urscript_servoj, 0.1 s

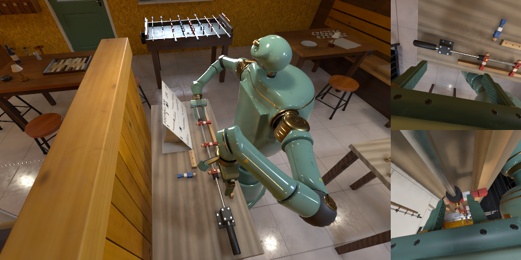R joints 18 74 -40 118 -87 60 91, 328 -232 78, 0 73 -68, -100 0 0, 44. L joints 102 75 -70 119 165 -147 107, 359 359 333, 0 0 -100, 0 -100 0, 110. Torso joints 373. Base. Camera 506 648 926, -11 -67 -74, -99 17 -1
servoj([0.3071, 1.2973, -0.6904, 2.0640, -1.5117, 1.0495, 1.5798]) # right
rq_move(153) # right
servoj([1.7868, 1.3041, -1.2216, 2.0783, 2.8758, -2.5637, 1.8687]) # left
rq_move(0) # left
set_torso([0.373])
set_base([0.000, 0.000, 0.0000])

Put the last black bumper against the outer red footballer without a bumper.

servoj([0.2741, 1.4210, -0.6345, 2.1369, -1.3946, 1.0254, 1.5620]) # right
servoj([1.7865, 1.3049, -1.2211, 2.0788, 2.8755, -2.5634, 1.8681]) # left
